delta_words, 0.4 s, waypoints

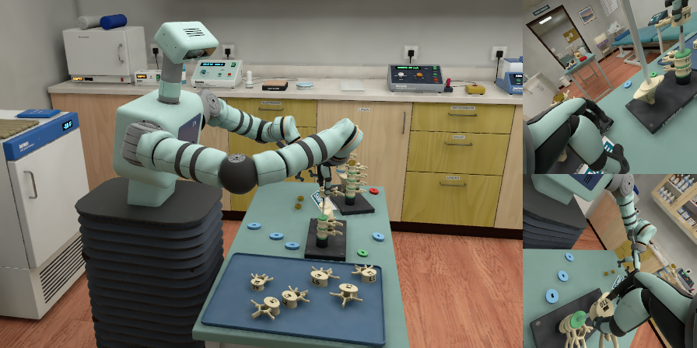R 168 527 1241, 0 100 -1, -21 1 98, 18, tips 13 18 104, 12 60 105, 5 38 53. L 154 610 1484, -6 96 -26, -97 0 22, 26, tips 13 -13 91, 14 -66 92, 5 -37 62. Base. Camera 724, 0 36 93, 100 1 0

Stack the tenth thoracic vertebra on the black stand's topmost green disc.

R down 10 ccw 1 close 15t501518495i502483495m500500501 L right 0 open 1t500500500i501500500m500500500 B500500500
